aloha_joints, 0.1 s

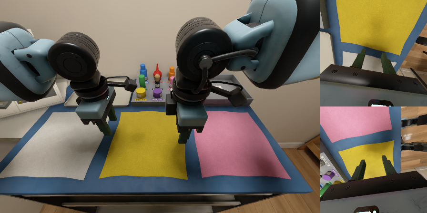R joints 150 24 -102 115 -67 80 -4, 405 -57 113, 1 0 -100, -100 0 -1, 48. L joints 134 40 -91 116 102 -92 -14, 444 152 85, 0 0 -100, -100 0 0, 45. Torso joints 335. Base. Head 0 45. Camera 218 0 388, 71 0 -71, 0 -100 0
[2.346, 0.699, -1.588, 2.032, 1.777, -1.606, -0.240, 0.41, 2.625, 0.417, -1.774, 2.010, -1.161, 1.390, -0.064, 0.43, 0.335, 0.000, 0.000, 0.000, -0.001, 0.786]

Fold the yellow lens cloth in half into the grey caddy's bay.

[2.325, 0.695, -1.598, 2.037, 1.752, -1.590, -0.234, 0.41, 2.582, 0.429, -1.808, 1.993, -1.215, 1.370, -0.089, 0.43, 0.335, 0.000, 0.000, 0.000, -0.001, 0.786]
